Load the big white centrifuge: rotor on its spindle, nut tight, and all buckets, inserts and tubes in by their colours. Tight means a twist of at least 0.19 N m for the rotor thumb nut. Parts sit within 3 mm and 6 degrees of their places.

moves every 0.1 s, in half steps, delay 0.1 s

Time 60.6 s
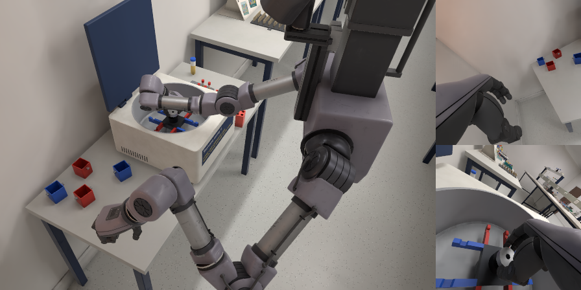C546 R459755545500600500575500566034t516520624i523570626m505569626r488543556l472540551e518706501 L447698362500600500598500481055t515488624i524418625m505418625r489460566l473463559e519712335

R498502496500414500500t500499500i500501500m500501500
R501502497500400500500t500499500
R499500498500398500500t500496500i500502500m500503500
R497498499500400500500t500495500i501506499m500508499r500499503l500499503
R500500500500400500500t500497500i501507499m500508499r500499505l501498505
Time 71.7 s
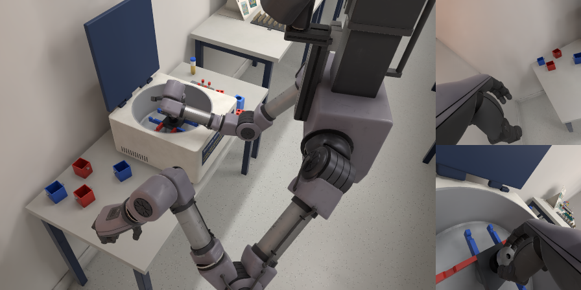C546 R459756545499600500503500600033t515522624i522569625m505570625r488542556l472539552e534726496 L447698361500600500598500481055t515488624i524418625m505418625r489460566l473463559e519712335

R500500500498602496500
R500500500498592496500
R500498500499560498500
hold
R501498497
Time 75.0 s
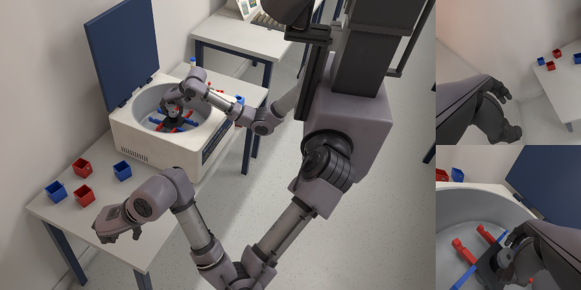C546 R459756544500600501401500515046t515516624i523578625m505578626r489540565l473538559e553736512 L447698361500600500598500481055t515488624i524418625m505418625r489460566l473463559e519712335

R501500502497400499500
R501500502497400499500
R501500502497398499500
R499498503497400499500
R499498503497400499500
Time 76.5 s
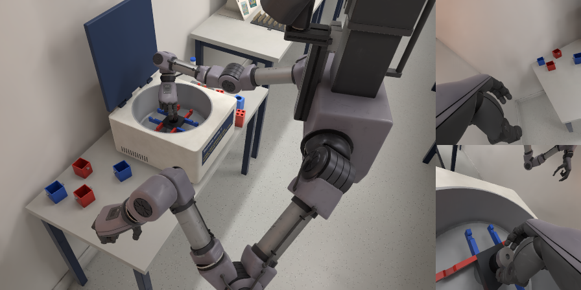C546 R460756545500600500509500400046t515516624i523578625m505577626r489540566l473538559e521697527 L447698361500600500598500481055t515488624i524418625m505418625r489460566l473463559e519712335

Rt500503500i500497500m500496500
Rt500505500i500495500m500494500
R500500500500502500500t500505500i500495500
R500500500500504500500t500505500i500495500m500494500
R500500500500504500500t500499500i500495500m500494500
R500500500500506500500i499495500m500494500
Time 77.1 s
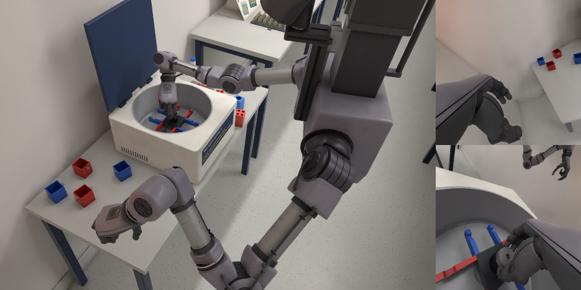C546 R460755545500600500507500400036t515520625i523572625m505571626r489540566l473538559e521698528 L447698361500600500598500481055t515488624i524418625m505418625r489460566l473463559e519712335

R500500500500522500500i500497500m500500499
R499502503500550500500t501507499i500498499m500497498
R501502502500570500500t501513498i500496499m500495498r500500497l500500498
R503500501500582500500t501517497i499493498m500492498
R501500502500596500500r500500497l500500497
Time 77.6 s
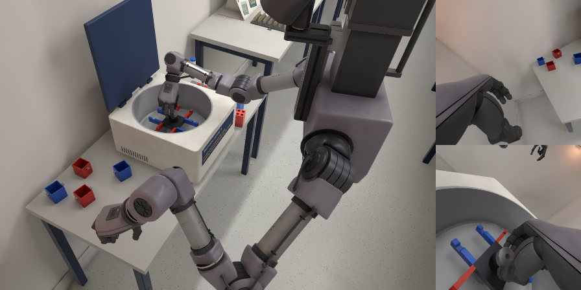C546 R459756545500600501459501409033t514521624i523570625m505569625r489540564l473538558e536715530 L447698361500600500598500481055t515488624i524418625m505418625r489460566l473463559e519712335

R500502500498606501500i499492498m500491497r500500497
R502500499498610501500t503514497r500500497l500500498
R502500499499610503500l500500498
R500502500501606502500r500500497l500500498
R502500499500606500500
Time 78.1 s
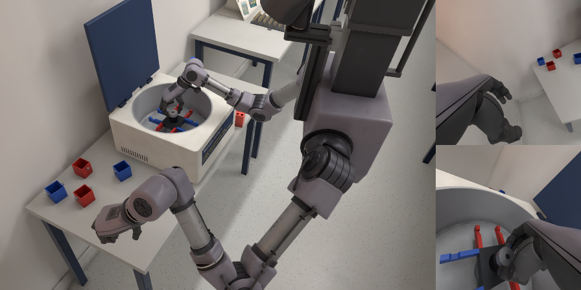C546 R459756545500600500403500476033t514522624i523570625m505569625r489540560l473538555e552730526 L447698361500600500598500481055t515488624i524418625m505418625r489460566l473463559e519712335

R502500499500608500500r500501497l500501498
R502500499502610499500
R502500499502610499500
R501500497502606499500r500501499l500501498
R501500497502608499500
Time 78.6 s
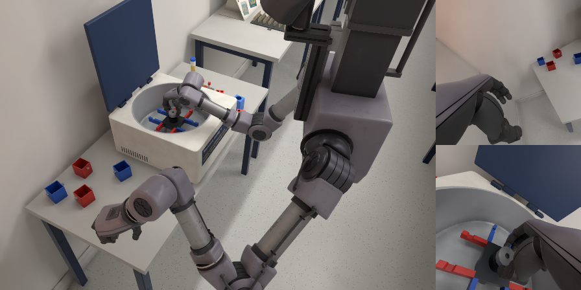C546 R459756545500600499435501576033t515522624i523570625m505569625r488541557l473539552e547735500 L447698361500600500598500481055t515488624i524418625m505418625r489460566l473463559e519712335

R501500497502610499500
R499500498502610499500r500501499l500501499
R499500498501610497500
R499500498501610497500
R499500498502606499500
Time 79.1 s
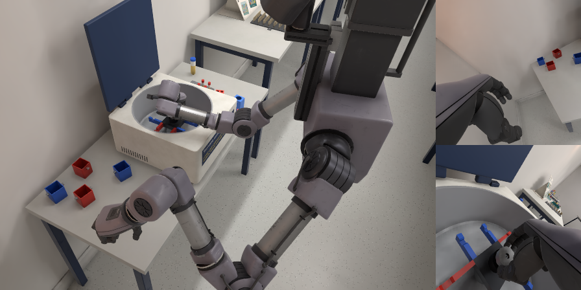C546 R460756545500600499522501597032t515522624i523570625m505568625r488543556l472540550e533724496 L447698361500600500598500481055t515488624i524418625m505418625r489460566l473463559e519712335

R499500498500602500500
R500500500499580498500
R502498499499540498500
hold
hold
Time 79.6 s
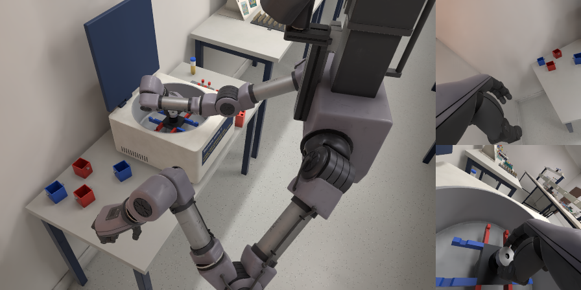C546 R460756545500600500577500564032t515521624i523570625m505568625r488543556l472540550e517704501 L447698361500600500598500481055t515488624i524418625m505418625r489460566l473463559e519712335

hold
R500500500500496500500t500507499i500496500m500496499
R498500501500484500500t499500500i500499500m500499500
R497500499500450500500t500499500i500501500m500501500
R497500499500418500500
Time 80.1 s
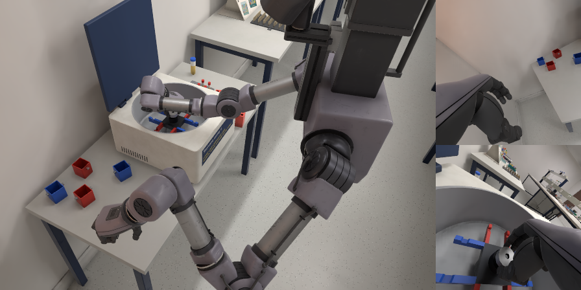C546 R459756545500600500570500571034t515520624i523570626m505569626r488543556l472540550e518705501 L447698361500600500598500481055t515488624i524418625m505418625r489460566l473463559e519712335

R497500499500404500500t501499500i500501500m500501500
R497500499500402500500i500501500
R499500498501402502500t500495500i500504500m500505500r500500501
R500502500501400502500i500505500m500508499r500498505l500499504
R502502499502400499500t500497500m500508499r500499505l501498506
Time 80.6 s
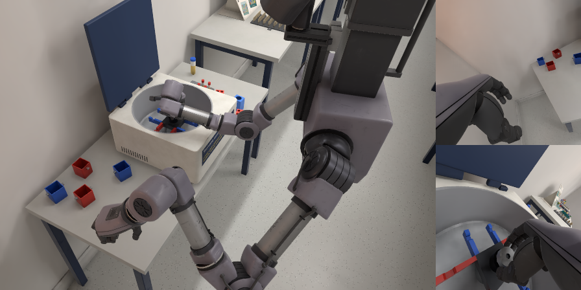C546 R459756545500600499477501597044t515517624i523575626m505575626r488542557l472540551e539730496 L447698361500600500598500481055t515488624i524418625m505418625r489460566l473463559e519712335

R501500502502402499500m500504500r500499505l501498506
R500500500500402500500i500501500m500500501r500499505l500499505
R501500502498402501500m500498500r500499505
R501500502498402501500l500500502
R500500500498404501500
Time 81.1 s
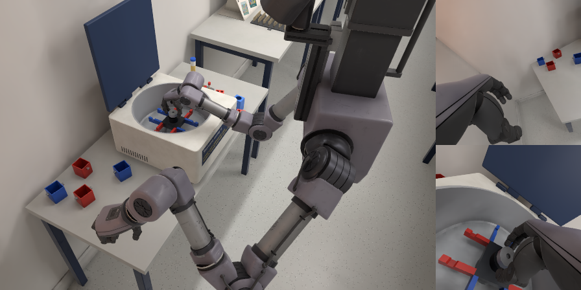C546 R459756545500600501413500549047t515516624i523577626m505578626r489540565l473538558e550736504 L447698361500600500598500481055t515488624i524418625m505418625r489460566l473463559e519712335

R500500500498400501500r500500501
R501500502497402499500l500500501
R501500502499402498500
R501500502497402499500
R501500502497400499500
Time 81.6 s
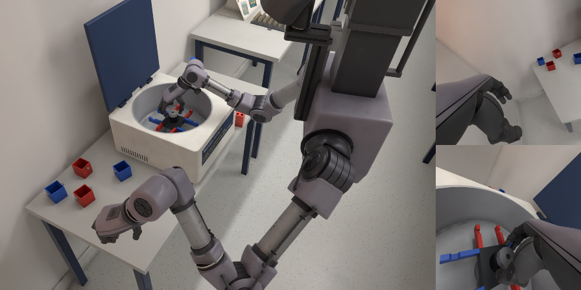C546 R459756544500600502409500458047t515516624i523577626m505577625r489540566l473538560e553731525 L447698361500600500598500481055t515488624i524418625m505418625r489460566l473463559e519712335

R502498504497402499500
R501498502499402498500
R500500500499404498500
R500500500499418498500
R500498500499438498500
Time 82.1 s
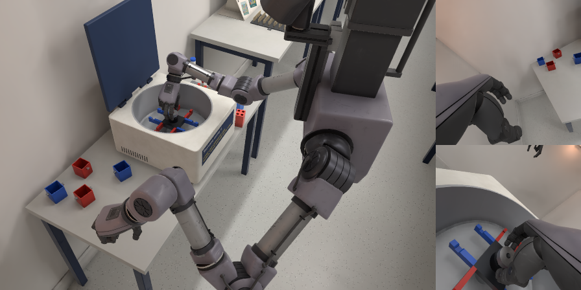C546 R459756545499600500477500403047t515516624i523577626m505577625r489540566l473538560e534713530 L447698361500600500598500481055t515488624i524418625m505418625r489460566l473463559e519712335

R502498499500466500500
hold
hold
hold
hold
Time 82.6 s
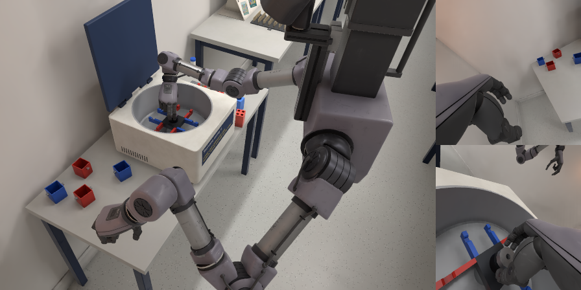C546 R460756545499600500498500400047t515516624i523577626m505577625r489540566l473538560e525703528 L447698361500600500598500481055t515488624i524418625m505418625r489460566l473463559e519712335

hold
R501500502
R501502502
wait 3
Rt500504500i500496500m500497500
Rt500505500i500495500m500495500
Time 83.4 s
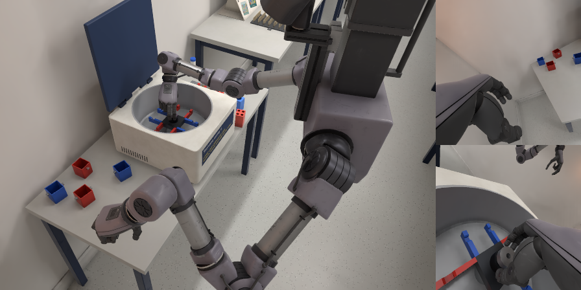C546 R460756545499600500498500400046t515516624i523577626m505577625r489540566l473538560e525703529 L447698361500600500598500481055t515488624i524418625m505418625r489460566l473463559e519712335

R500500500500502500500i499495500
R500500500500504500500t500504500i499494500m500495500
R501500502500506500500t500504500i499494500m500495500
R501500502500514500500t500504500i500499500m500495500
R501500502502544499500t500505499i500496499m500498499
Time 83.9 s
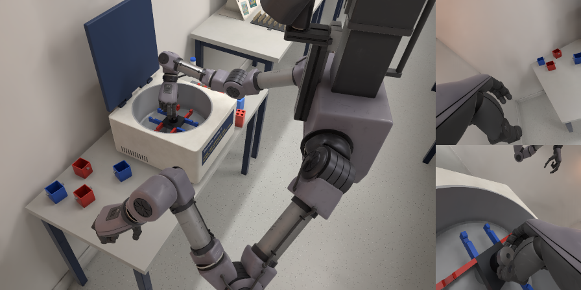C546 R460756545499600500494500400035t515521625i523571626m505571625r489540566l473538560e526704529 L447698361500600500598500481055t515488624i524418625m505418625r489460566l473463559e519712335

R500502500500576500500t501518496i499489497m500492497r500500498l500500498
R502502499500596500500t503529490i499482495m500486494r500500497
R502500499498606501500t504533488i498481494m500484494l500500497
R500500500498608501500t505533488i498480494m500483494r500500497
R500500500498608501500r500500497l500500498
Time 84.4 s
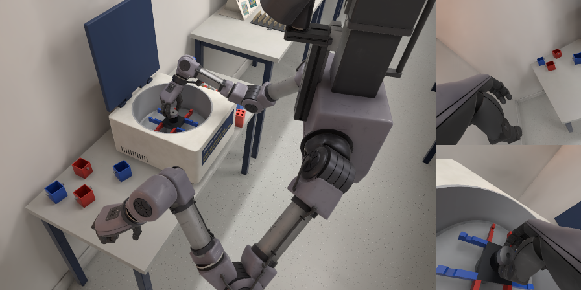C546 R460756545500600500418501442031t514524624i523570625m505570625r489540563l473538557e549726529 L447698361500600500598500481055t515488624i524418625m505418625r489460566l473463559e519712335

R500500500501608502500l500500498
R500500500501608502500r500500497l500500498
R500500500500606500500
R500500500502610499500t506532488r500501497l500501498
R500500500502596499500
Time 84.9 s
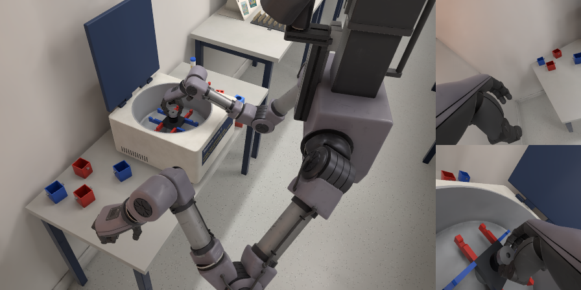C546 R460756545500600499404500529031t514524624i523570625m505570625r489540559l473538555e554736514 L447698361500600500598500481055t515488624i524418625m505418625r489460566l473463559e519712335

R500500500502576499500
R500500500502566499500r500501498l500501498
R499500498502564499500t504532489m500485494
R499500498502562499500t503528491i498482495m500486495r500501499l500501498
R500500500501562497500t503527491m500487495r500501499
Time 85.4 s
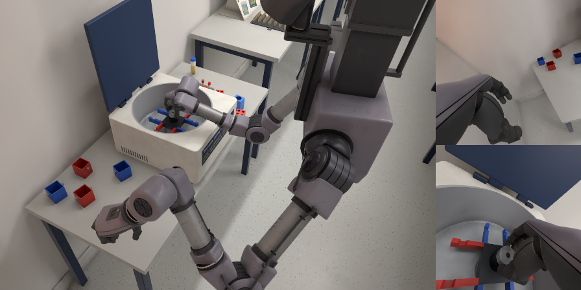C546 R460756545500600500450500587031t515523624i523570625m505569625r488542556l472540552e545734497 L447698361500600500598500481055t515488624i524418625m505418625r489460566l473463559e519712335

R500500500499562498500t503525493i499484496m500488496l500501499
R500498500500562500500t503526492
R500500500502562499500t504523493i499485496m500489496
R500500500502562499500t505526492i499484496m500488495
R500498500500562500500t506530490i499483495m500486494
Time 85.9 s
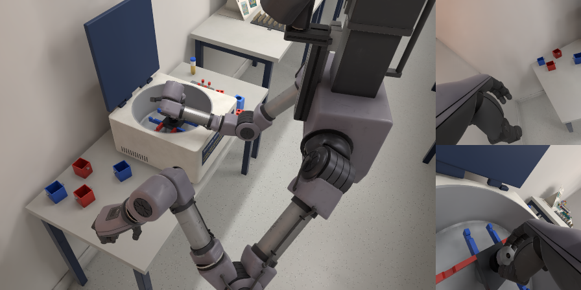C546 R459756545500600500501500600032t513523624i523570625m505570625r488543555l472541551e536727495 L447698361500600500598500481055t515488624i524418625m505418625r489460566l473463559e519712335

R503500501500562500500t508533489i498481495m500484494
R503500501500550500500t509533488
R503498501499534498500
R504502498500490500500t510534488m500483493
hold
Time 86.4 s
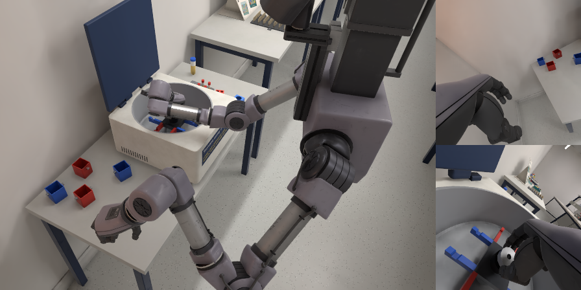C546 R459756545500600500540500592031t512523624i522568626m505570625r488543555l472541551e526717497 L447698362500600500598500481055t515488624i524418625m505418625r489460566l473463559e519712335

hold
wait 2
Rt505523494i499488497m500489496
Rt501505499i500497499m500497499
Rt500499500i500501500m500501500
hold
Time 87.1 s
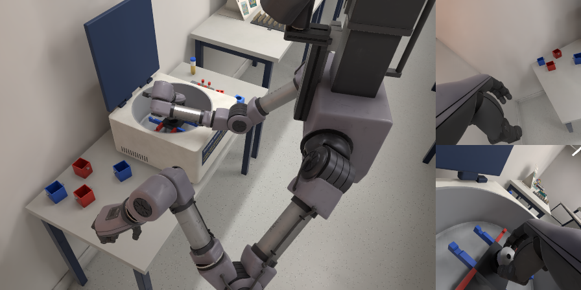C546 R459756545500600501533499594033t514522624i522569626m505570625r488543555l472541551e528720496 L447698361500600500598500481055t515488624i524418625m505418625r489460566l473463559e519712335

R502500499t501500500i500501500m500501500
R502498499500498500500t501500500m500501500
R502484499500500500500t500497500i500503500m500504500
R500464500500498500500t500494500i501508500m500507500r500498504l500498503
R502442504500484500500t500491500i501512499m500509500r500497506l501497505
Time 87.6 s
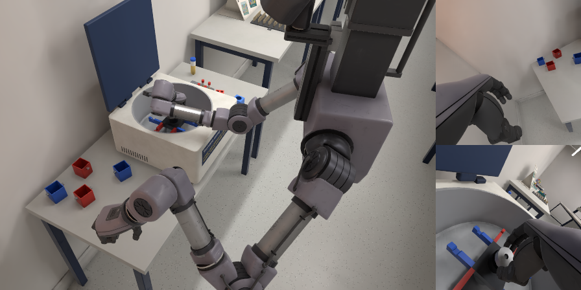C546 R460754545500600501533499594039t515519624i523572626m505574625r488543555l472541551e528720496 L447698361500600500598500481055t515488624i524418625m505418625r489460566l473463559e519712335

R510432506499468498500t500494500i501508499r500497507l501498506
R521428510499452498500t500497500m500503500r500499506l500499505
R526430511500442500500i500499500r500500505l500500504
R530434514500438500500
R530434516501434497500
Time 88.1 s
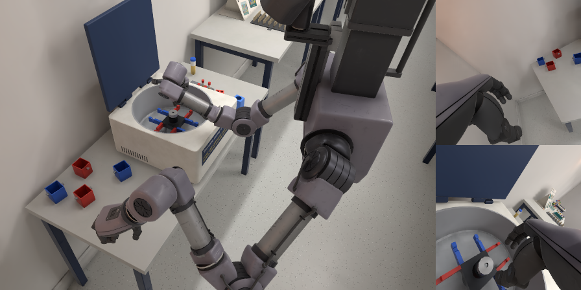C546 R464735547500600500493500600054t515512624i524581625m505581625r489540565l473538558e533724497 L447698361500600500598500481055t515488624i524418625m505418625r489460566l473463559e519712335

R530438516501434497500t500501500
R531440518500434500500
R533442517500434500500
R535442516500436500500
R533444517501438502500
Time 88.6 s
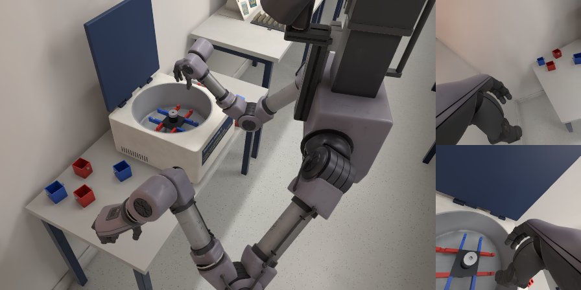C546 R474717552500600501431499572053t515513624i524581625m505581625r489540566l473538559e541728514 L447698361500600500598500481055t515488624i524418625m505418625r489460566l473463559e519712335

R530450519501444506500
R529454517500450504500
R530456516497456499500
R528454515496460496500
R527458513497466495500
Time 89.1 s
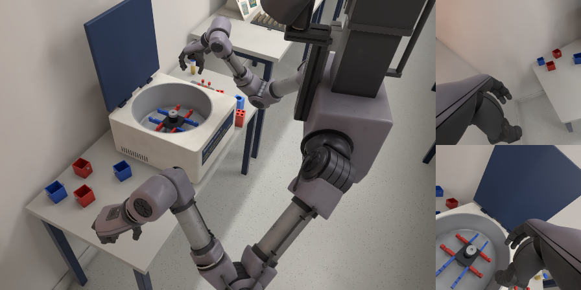C546 R482704556498600501405498533053t515513624i524581625m505581625r489540566l473538559e555720544 L447698361500600500598500481055t515488624i524418625m505418625r489460566l473463559e519712335

R522466512498476496500
R515476508499484498500
R506488504
R501496502
hold
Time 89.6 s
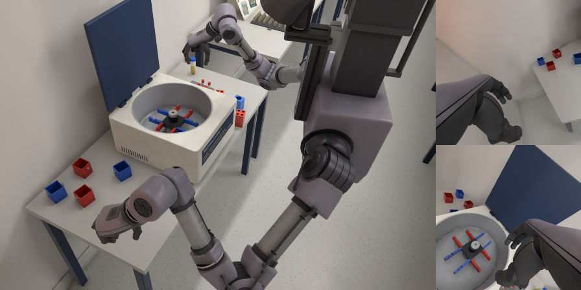C546 R486698558500600501402500520053t515513624i524581625m505581625r489540566l473538559e561712555 L447698361500600500598500481055t515488624i524418625m505418625r489460566l473463559e519712335

hold
hold
B501498494
B503495483
B505492470
B506489458
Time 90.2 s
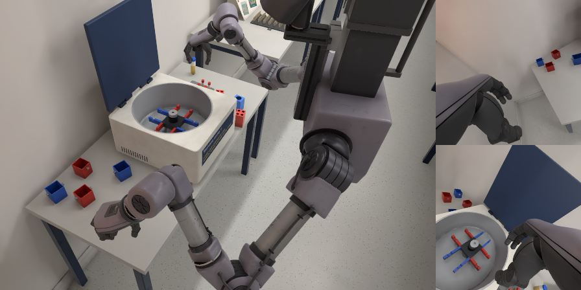C546 R488698561500600501402500522053t515513624i524581625m505581625r489540566l473538559e564712557 L445698365500600500598500479055t515488624i524418625m505418625r489460566l473463559e517712338

B507486448
B508484440
B509482434
B510481430
B511480425
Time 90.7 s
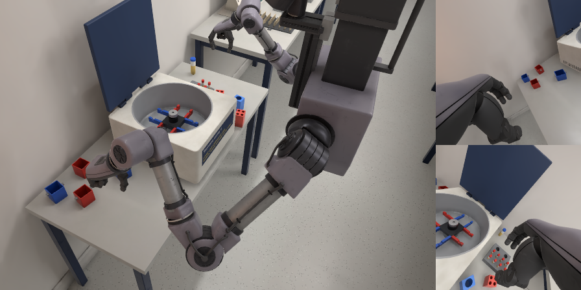C546 R513698588500600501409500542053t515513624i524581625m505581625r489540566l473538559e587712568 L432698405500600500591500459055t515488624i524418625m505418625r489460566l473463559e496712364

B511479423
B510480427
B509481429
B509483434
B508485442
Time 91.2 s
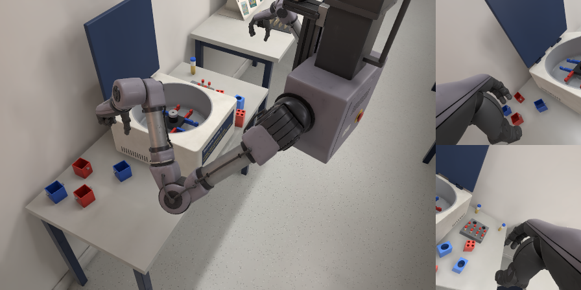C546 R557698616500600500425500566053t515513624i524581625m505581625r489540566l473538559e622712576 L427698464500600499576499435055t515488624i524418625m505418625r489460566l473463559e477712406

B507486450
B506489460
B505492471
B503496483
hold
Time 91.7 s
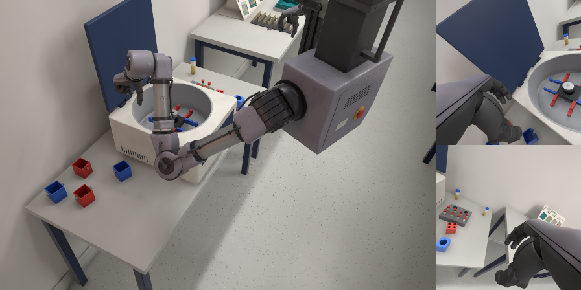C546 R588698627500600500438500578053t515513624i524581625m505581625r489540566l473538559e645712576 L433698501500600500563500423055t515488624i524418625m505418625r489460566l473463559e471712435

hold
hold
hold
hold
hold
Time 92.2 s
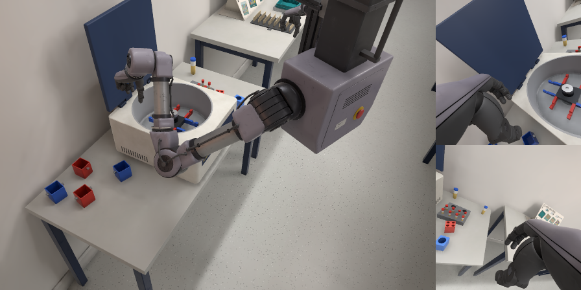C546 R588698626500600500438500578053t515513624i524581625m505581625r489540566l473538559e645712575 L433698501500600500563500422055t515488624i524418625m505418625r489460566l473463559e471712434

hold
E505499
E526492
E555482
E579474
E584472
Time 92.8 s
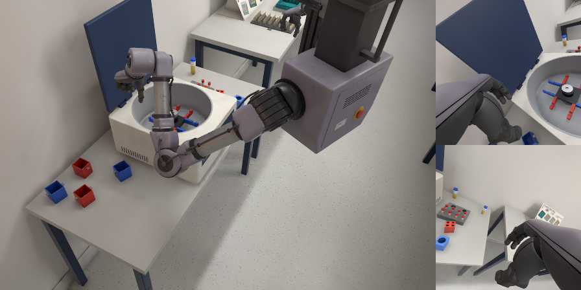C546 R589698627500600500438500578053t515513624i524581625m505581625r489540566l473538559e645712575 L433698501500600500563500422055t515488624i524418625m505418625r489460566l473463559e471712434

E565478
hold
hold
hold
hold
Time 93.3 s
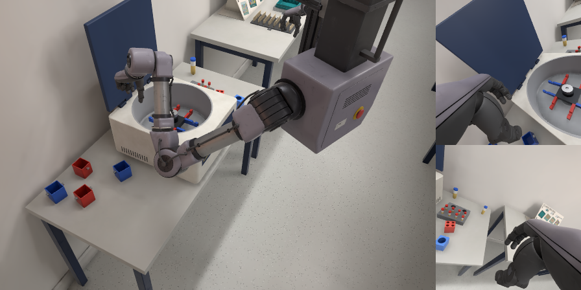C546 R589698627500600500438500578053t515513624i524581625m505581625r489540566l473538559e645712575 L433698501500600500563500422055t515488624i524418625m505418625r489460566l473463559e471712434

hold
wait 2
L489510491t500503500i500497500m500496500
L475522479500498500500t500506500i501494500m500494500
L457538463500496500500
L445552453500496500500
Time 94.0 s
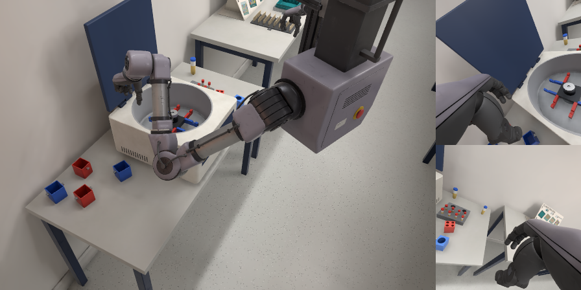C546 R589698627500600500438500578053t515513624i524581625m505581625r489540566l473538559e645712576 L430701499500600500564500423060t515490624i524415626m505415625r489460566l473463559e471710428

L435564448499494499500
L430568445497492500500
L427574445496492501500
L427574445494492500500
L427578445496492498500
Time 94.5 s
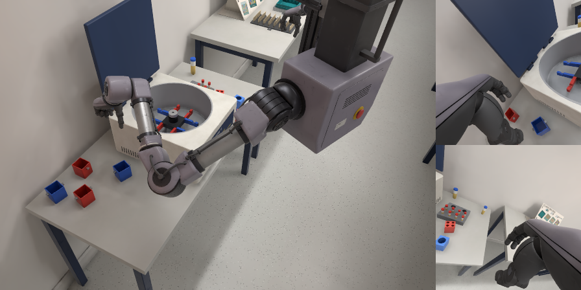C546 R589698626500600500438500578053t515513624i524581625m505581625r489540566l473538559e645712575 L411720483501600496568496427067t515494624i524412625m505412625r489460566l473463559e472700405

L431578447500492500500
L435582443503492503500
L438582443504494504500
L440584444506494503500
L441590446506492503500
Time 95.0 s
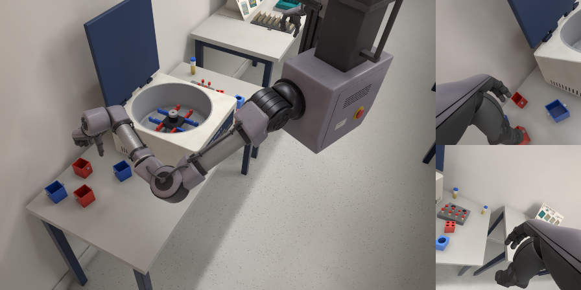C546 R589698626500600500438500578053t515513624i524581625m505581625r489540566l473538559e645712575 L394739469501600497573497431067t515494624i524412625m505412625r489460566l473463559e473702403

L448592453504494504500
L452598457501494501500
L463598469499494501500
L472590482499496501500
L488572493
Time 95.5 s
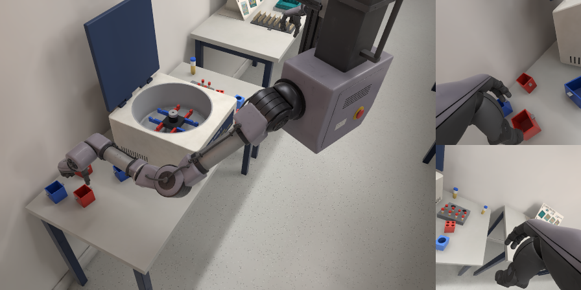C546 R589698626501600500438500578053t515513624i524581625m505581625r489540566l473538559e645712575 L380765457501600500577500436067t515494624i524412625m505412625r489460566l473463559e474710413

L497550500
L500528500
L499510501
hold
hold
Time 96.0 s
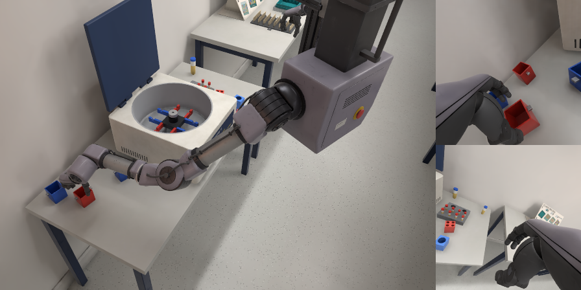C546 R589698627501600500438500578053t515513624i524581625m505581625r489540566l473538559e645712575 L379776456500600500577500436067t515494624i524412625m505412625r489460566l473463559e474713422

hold
hold
hold
L501514499501498501500t500495500i500503500m500503500
L501530499t500493500i500505500m500505500
L503534500m500505500
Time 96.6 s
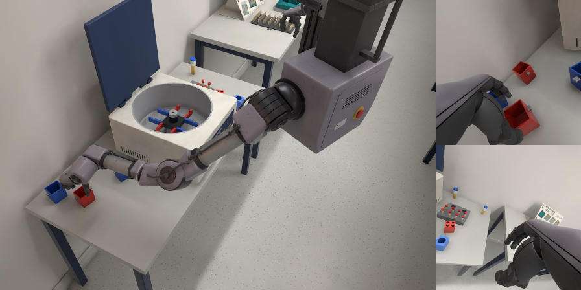C546 R588698627500600500438500578053t515513624i524581625m505581625r489540566l473538559e645712575 L379779455500600500578500437063t515492624i524414625m505414625r489460566l473463559e474713422

L500528503t500495500i500505500m500505500
L499518501t500496500i500505500m500505500
Lt500496500i500505500m500505500
Lt500501500i500505500m500505500
Li500505500m500505500
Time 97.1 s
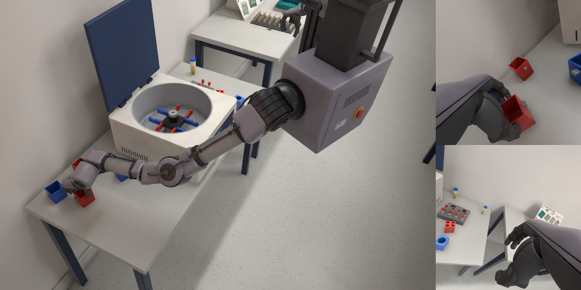C546 R589698627501600500438500578053t515513624i524581625m505581625r489540566l473538559e645712575 L379784456500600500578501437049t515485624i523421625m505421625r489460566l473463559e474714426

Li500505500m500500499
Li500505500m500499500
Lt500496500i500501500m500502500
Lt500488499i500504499m500506499r500500498l500499499
L501500499t501482498i500506499m500509498r500500497l500500497
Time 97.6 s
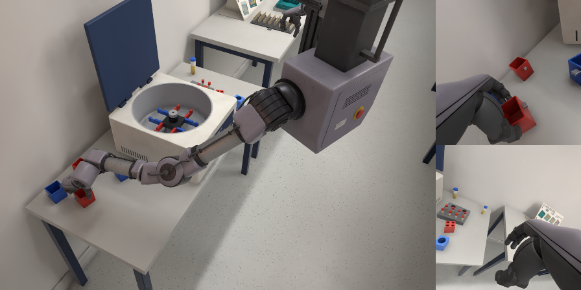C546 R589698627500600500438500578053t515513624i524581625m505581625r489540566l473538559e645712575 L379784456500600500578501437047t515487624i523425626m505424625r489460566l473463559e474714426

Lt501481498i499508499m500508498
Li499510498m500510497r500500497l500500498
Lr500500497l500500498
Lm500510498l500500498
Lt502482497r500500497l500500498
